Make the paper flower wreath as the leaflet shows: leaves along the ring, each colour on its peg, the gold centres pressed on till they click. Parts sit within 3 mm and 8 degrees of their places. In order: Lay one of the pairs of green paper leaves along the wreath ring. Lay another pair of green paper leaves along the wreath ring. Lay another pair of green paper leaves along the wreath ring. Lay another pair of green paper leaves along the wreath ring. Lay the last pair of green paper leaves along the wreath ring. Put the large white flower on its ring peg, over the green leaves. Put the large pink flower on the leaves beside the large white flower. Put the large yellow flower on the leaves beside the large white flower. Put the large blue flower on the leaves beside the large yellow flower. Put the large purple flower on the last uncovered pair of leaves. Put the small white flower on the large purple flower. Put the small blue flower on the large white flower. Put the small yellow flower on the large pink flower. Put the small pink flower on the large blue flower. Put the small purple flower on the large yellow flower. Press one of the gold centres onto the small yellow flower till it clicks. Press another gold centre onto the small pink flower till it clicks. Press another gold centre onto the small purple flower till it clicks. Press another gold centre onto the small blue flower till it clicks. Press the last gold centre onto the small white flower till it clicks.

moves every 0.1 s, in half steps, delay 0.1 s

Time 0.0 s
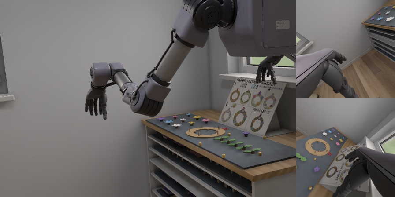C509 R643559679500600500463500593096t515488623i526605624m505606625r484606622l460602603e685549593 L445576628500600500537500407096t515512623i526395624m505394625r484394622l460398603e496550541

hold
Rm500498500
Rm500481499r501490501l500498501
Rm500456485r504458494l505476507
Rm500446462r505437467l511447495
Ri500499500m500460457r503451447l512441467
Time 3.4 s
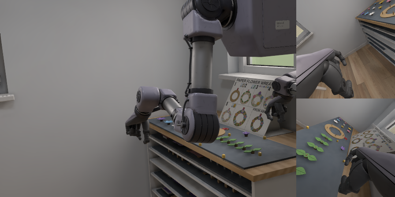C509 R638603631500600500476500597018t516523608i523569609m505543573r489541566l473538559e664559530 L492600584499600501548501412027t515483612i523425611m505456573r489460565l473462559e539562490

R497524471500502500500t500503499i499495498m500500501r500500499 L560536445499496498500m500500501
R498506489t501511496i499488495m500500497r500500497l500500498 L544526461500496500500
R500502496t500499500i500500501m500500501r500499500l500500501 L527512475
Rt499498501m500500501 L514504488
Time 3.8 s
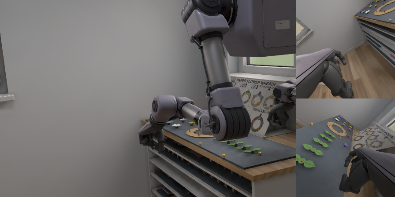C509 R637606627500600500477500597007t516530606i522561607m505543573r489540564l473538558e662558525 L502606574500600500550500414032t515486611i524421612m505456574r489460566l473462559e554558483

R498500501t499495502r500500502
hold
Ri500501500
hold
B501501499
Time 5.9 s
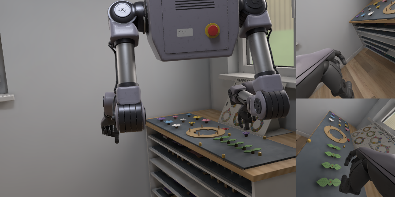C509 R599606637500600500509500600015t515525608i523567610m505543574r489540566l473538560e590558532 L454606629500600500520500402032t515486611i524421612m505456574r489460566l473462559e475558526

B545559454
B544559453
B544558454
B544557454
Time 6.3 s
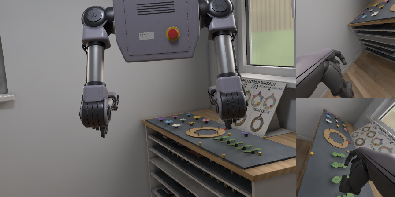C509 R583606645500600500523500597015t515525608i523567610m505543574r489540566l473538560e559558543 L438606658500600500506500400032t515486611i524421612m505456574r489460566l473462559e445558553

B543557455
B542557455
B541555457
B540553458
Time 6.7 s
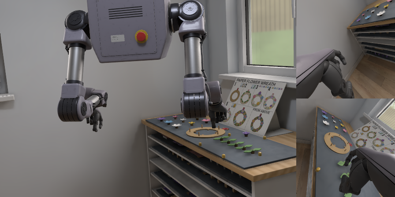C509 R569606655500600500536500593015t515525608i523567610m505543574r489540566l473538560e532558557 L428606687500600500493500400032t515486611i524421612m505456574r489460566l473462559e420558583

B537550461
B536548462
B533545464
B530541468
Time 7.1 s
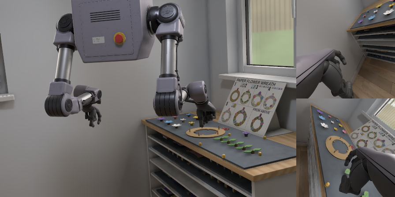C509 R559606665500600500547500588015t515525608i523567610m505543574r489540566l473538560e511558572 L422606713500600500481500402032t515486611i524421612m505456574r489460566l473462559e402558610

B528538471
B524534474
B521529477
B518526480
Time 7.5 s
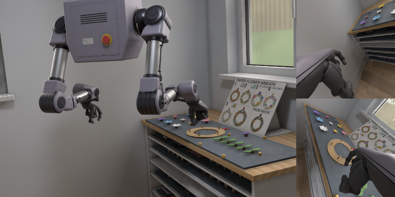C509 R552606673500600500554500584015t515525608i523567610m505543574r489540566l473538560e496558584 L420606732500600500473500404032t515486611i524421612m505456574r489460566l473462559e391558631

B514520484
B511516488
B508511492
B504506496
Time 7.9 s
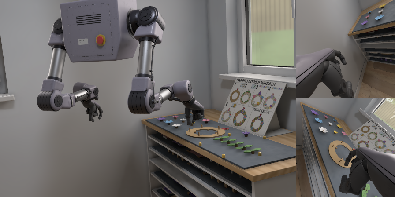C509 R549606677500600500557500582015t515525608i523567610m505543574r489540566l473538560e490558590 L419606741500600500470500405032t515486611i524421612m505456574r489460566l473462559e387558641

hold
hold
hold
hold
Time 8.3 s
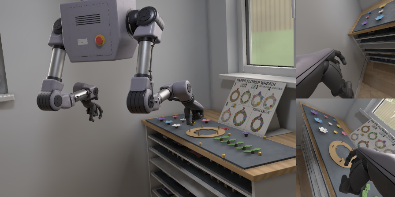C509 R549606677500600500557500582015t515525608i523567610m505543574r489540566l473538560e490558590 L419606741500600500470500405032t515486611i524421612m505456574r489460566l473462559e386558641

hold
hold
hold
R500490500e500490500 L500490500e500490500
R500474500e500474500 L500474500e500474500
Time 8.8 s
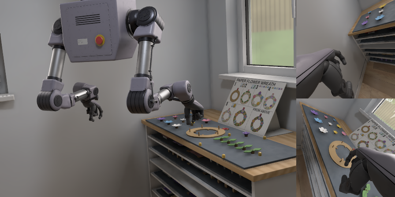C509 R549605677500600500557500582015t515525608i523567610m505543574r489540566l473538560e489557590 L419605741500600500470500405032t515486611i524421612m505456574r489460566l473462559e386557641

R500458500e500460500 L500458500e500460500
R500450500e500456500 L500450500e500456500
R500452500e500458500 L500452500e500458500
R500462500e500460500 L500462500e500460500
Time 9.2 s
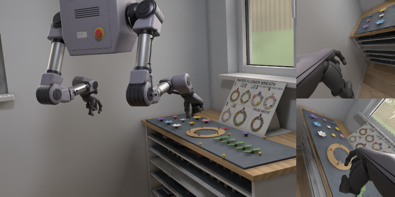C509 R549595677500600500557500582015t515525608i523567610m505543574r489540566l473538560e489549590 L419595741500600500470500405032t515486611i524421612m505456574r489460566l473462559e386549641

R500474500e500464500 L500474500e500464500
hold
hold
hold
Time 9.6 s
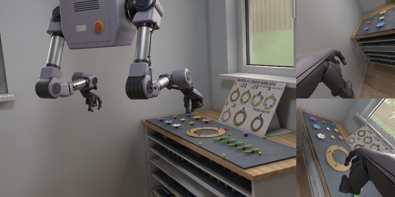C509 R549592677500600500557500582015t515525608i523567610m505543574r489540566l473538560e489544590 L419592741500600500470500405032t515486611i524421612m505456574r489460566l473462559e386544641

hold
hold
R511506498500494500500
R524516498500486500500
R537522497500476500500
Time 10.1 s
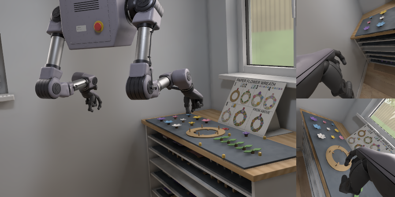C509 R550593677500600500554500584015t515525608i523567610m505543574r489540566l473538560e495544588 L419592741500600500470500405032t515486611i524421612m505456574r489460566l473462559e386544641

R542526497500472500500
R548532495500468500500
R550532494501468502500
R552532493500466500500
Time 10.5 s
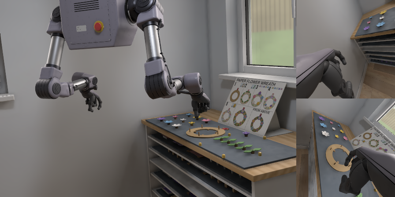C509 R560600676500600500535500594015t515525608i523567610m505543574r489540566l473538560e517540582 L419592741500600500470500405032t515486611i524421612m505456574r489460566l473462559e386544641

R552532493502466499500
R550534494503466501500
R552534493500466500500
R553532495500468500500
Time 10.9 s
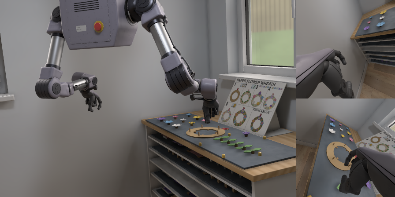C509 R571607675500600500510500600015t515525608i523567610m505543574r489540566l473538560e534536583 L419592741500600500470500405032t515486611i524421612m505456574r489460566l473462559e386544641

R551534496500468500500
R546536496500470500500
R539540496500474500500
R526534497500482500500
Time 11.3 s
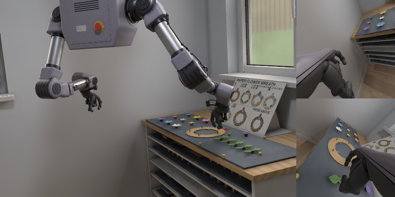C509 R581615674500600500487500599015t515525608i523567610m505543574r489540566l473538560e544535591 L419592741500600500470500405032t515486611i524421612m505456574r489460566l473462559e386544641

R515522498500490500500
R506510499
R502502499500498500500
hold
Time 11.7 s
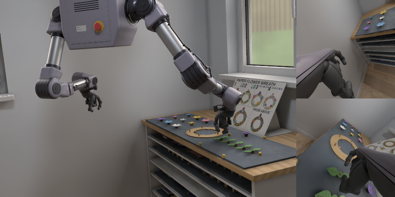C509 R585619673500600500480500598015t515525608i523567610m505543574r489540566l473538560e545536594 L419592741500600500470500405032t515486611i524421612m505456574r489460566l473462559e386544641

R500500500
R500502500
R500512500
R499524498
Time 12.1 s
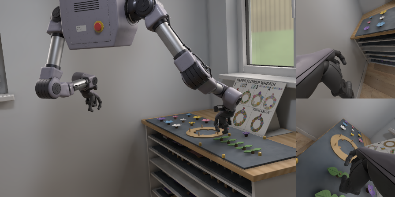C509 R585620673500600500480500598015t515525608i523567610m505543574r489540566l473538560e545537594 L419592741500600500470500405032t515486611i524421612m505456574r489460566l473462559e386544641

R499528498
R500524500
R500518500
R500510500
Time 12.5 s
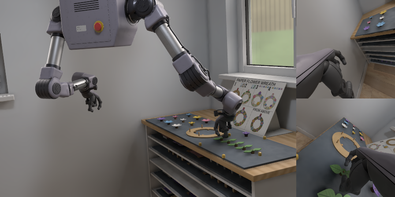C509 R584625673500600500480500598015t515525608i523567610m505543574r489540566l473538560e543539598 L419592741500600500470500405032t515486611i524421612m505456574r489460566l473462559e386544641

R500504500
hold
hold
Rt500502500i500498500
R500500500498500501500t500505500i499495500
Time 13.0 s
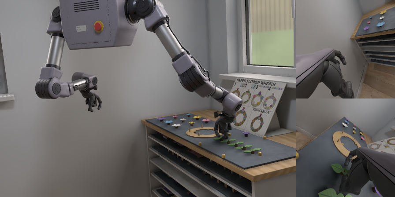C509 R584626673500600500480500598015t515526608i523567610m505543574r489540566l473538560e543539598 L419592741500600500470500405032t515486611i524421612m505456574r489460566l473462559e386544641

hold
Ri499495500
Ri499495500
Rt500501500i499495500
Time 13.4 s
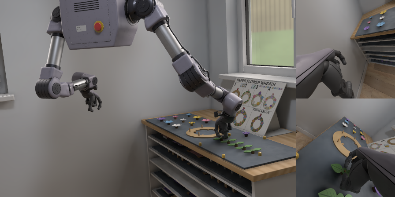C509 R584626673500600500480500598007t515530608i522561610m505543574r489540566l473538560e543539598 L419592741500600500470500405032t515486611i524421612m505456574r489460566l473462559e386544641

Rt500498500i500499500
R500500500t501501499i500498498m500500499r500500499l500500499
Rt501503498i500497497m500500497r500500497l500500497
hold
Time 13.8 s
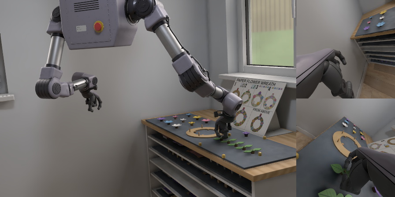C509 R584626673500600500480500598007t516530608i522559609m505544573r489540565l473538559e543539598 L419592741500600500470500405032t515486611i524421612m505456574r489460566l473462559e386544641

Rt500505499i499495499m500500497r500500497l500500497
Rm500500497r500500497l500500498
Rt500503499i500497499m500500497r500500497l500500498
Rt501504499i500496498m500500497r500500497l500501498
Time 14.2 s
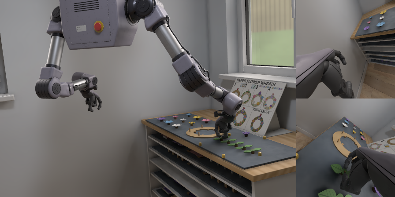C509 R584625673500600500480500598007t515529608i522558610m505544569r489540561l473538555e543539598 L419592741500600500470500405032t515486611i524421612m505456574r489460566l473462559e386544641

R500496500i500497498m500500497r500501498
R500488500t501503499i500498499
R502480499m500501500r500501500
R499474503m500500501r500500501
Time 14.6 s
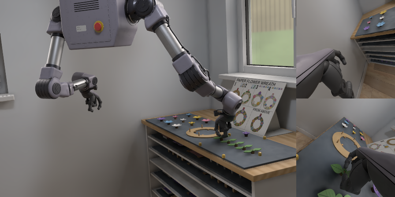C509 R584623673500600500480500598007t516530608i522558610m505544566r488541559l473539554e544538597 L419592741500600500470500405032t515486611i524421612m505456574r489460566l473462559e386544641

R494464522500504500500l500500501
R489458545500506500500
R484470572500508500500
R478488591500512500500
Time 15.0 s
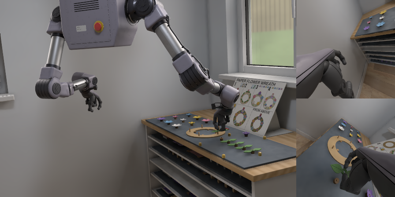C509 R583616682500600499483501599007t516530608i522559610m505544567r488541560l473539555e542540599 L419592741500600500470500405032t515486611i524421612m505456574r489460566l473462559e386544641

R474498603500514500500
R476500606502512499500t500503499i500497499
R476500606500512500500l500500499
R474500607500512500500
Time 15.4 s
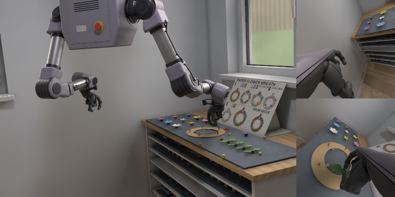C509 R577616704499600500493500600007t515530608i522558610m505544567r488541560l473539555e533548619 L419592741500600500470500405032t515486611i524421612m505456574r489460566l473462559e387544641

R474500607499514498500t501504499i500497498m500500499r500500499
R475500604501514497500i500496498r500501499l500500499
R477504596502512499500t501505498m500501498r500501498l500501499
R481510580500510500500i500495498m500501498r500501498l500501498
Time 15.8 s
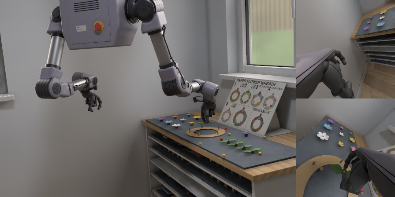C509 R572616726499600500503500600007t515530609i522558610m505544566r488542559l473539553e525549640 L419592741500600500470500405032t515486611i524421612m505456574r489460566l473462559e387544641

R486512556499506498500i500495497m500501498r500501498
R491512533501504497500t501507498i500493497m500500498r500501498l500501498
R495516512t501506498i500494497
R499516503t501504498i500496498r500499500l500500501
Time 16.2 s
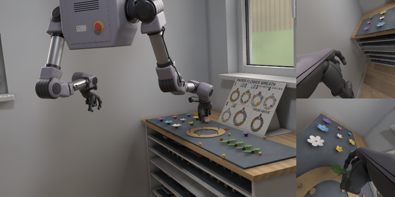C509 R569619735500600500506500600007t515530609i522558610m505545564r488543556l472540551e523547650 L419592741500600500470500405032t515486611i524421612m505456574r489460566l473462559e386544641

R501510502500500500500t501504498m500500502r500499502l500499502
Rm500500503r500499503l500499502
Rt501504499m500499503l500499502
Rm500499502r500499502
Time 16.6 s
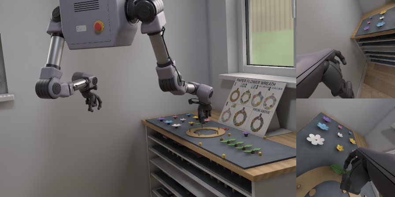C509 R570620735500600500506500600007t515530609i522558610m505544566r488542559l473539553e524547650 L419592741500600500470500405032t515486611i524421612m505456574r489460566l473462559e386544641

hold
R502502499500504500500
R502504499500508500500
R499508498500506500500
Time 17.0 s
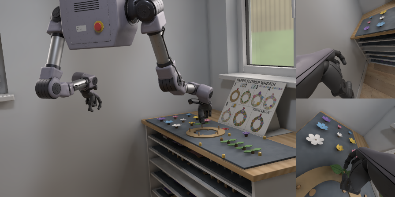C509 R570621735500600500509500600006t515529609i522558610m505543567r488541560l473539554e523547650 L419592741500600500470500405032t515486611i524421612m505456574r489460566l473462559e386544641

R500510500
R500514500
R500518500
R500520500
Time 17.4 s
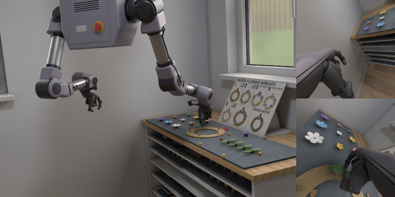C509 R570624735500600500510500599006t515529609i522558610m505543567r488541560l473539554e523547651 L419592741500600500470500405032t515486611i524421612m505456574r489460566l473462559e386544641

R500516500t501503499i500498499m500500501
R500510500t500501500i500499500m500500501
Rt500499500i500501500m500500499
Rm500500499
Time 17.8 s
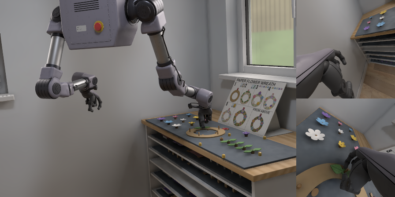C509 R570626735500600500510500599007t515529609i522558610m505543568r488541560l473539554e524546652 L419592741500600500470500405032t515486611i524421612m505456574r489460566l473462559e386544641

Rt500498500i500501500
Rt500497500i500506500m500500503r500499503l500499502
Rt500496500i501508500m500500505r500499504l500499504
Rt500498500m500500505r500499504
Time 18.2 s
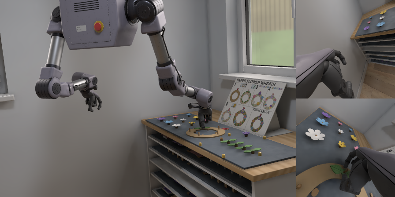C509 R570626735500600500510500599012t515526609i522564610m505543570r489540563l473538556e524546652 L419592741500600500470500405032t515486611i524421612m505456574r489460566l473462559e386544641

Rm500500504r500500503l500500503
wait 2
Rr500500501
hold
Rt500501500
hold
R500494500
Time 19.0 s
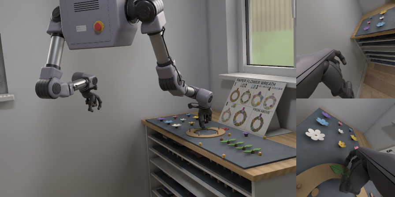C509 R570626735500600500510500599014t515526609i523567610m505543574r489540566l473538559e524546652 L419592741500600500470500405032t515486611i524421612m505456574r489460566l473462559e386544641

R500470500
R502448496t500499500i500501500
R508450477500498500500
R513466454500496500500
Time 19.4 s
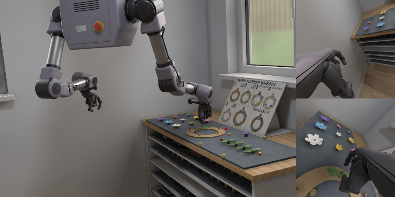C509 R570618733500600500510500600015t515526609i523568610m505543574r489540566l473538559e523548647 L419592741500600500470500405032t515486611i524421612m505456574r489460566l473462559e386544641

R519484425500492500500
R525496407500488500500
R528500396498488501500
R528502392499488503500
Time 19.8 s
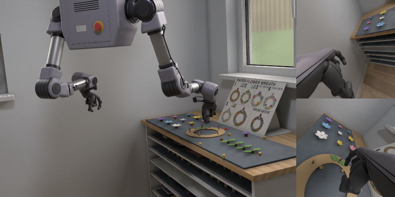C509 R575615714501600500503500600015t515526609i523568610m505543574r489540566l473538559e528550629 L419592741500600500469500405032t515486611i524421612m505456574r489460566l473462559e386544641

R530502391501488502500
R531500390500488500500
R530500388500486500500
R529500389501486502500
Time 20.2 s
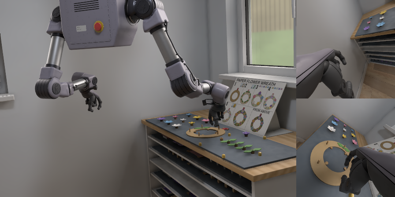C509 R582615691501600500493500600015t515525609i523568610m505543574r489540566l473538559e538544606 L419592741500600500469500405032t515486611i524421612m505456574r489460566l473462559e386544641

R530502388499488503500
R529502394498488501500
R527508402500488500500
R523514415500490500500
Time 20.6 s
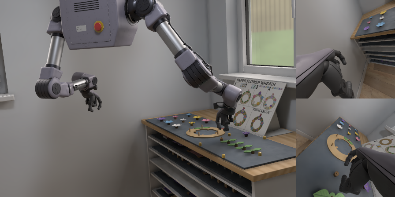C509 R587616668500600500484500599015t515525609i523568610m505543574r489540566l473538559e548531588 L419592741500600500469500405032t515486611i524421612m505456574r489460566l473462559e386544641

R516516440500494500500
R509514467501496502500
R504508486
hold
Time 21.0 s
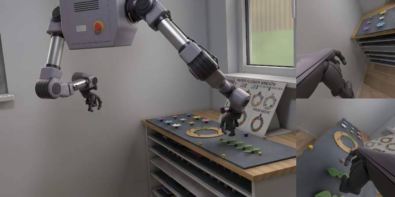C509 R590619659500600501480499598015t515525609i523568610m505543574r489540566l473538559e552527585 L419592741500600500470500405032t515486611i524421612m505456574r489460566l473462559e386544641

hold
hold
R500512500
R500524500
R498528501
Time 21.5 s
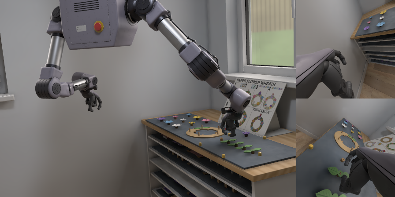C509 R590621659500600500480500598015t515525609i523568610m505543574r489540566l473538559e551529587 L419592741500600500470500405032t515486611i524421612m505456574r489460566l473462559e386544641

R498526501
R500518500499500498500
R500510500
hold
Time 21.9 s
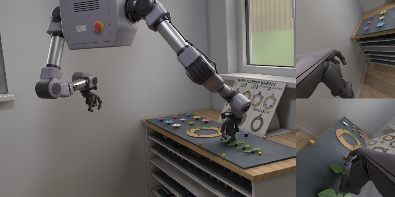C509 R590625659500600500480500598015t515525609i523568610m505543574r489540566l473538559e549532589 L419592741500600500470500405032t515486611i524421612m505456574r489460566l473462559e386544641

hold
R500500500t501502500i500498500
Rt500505500i499495500
Ri499495500
Ri500494500
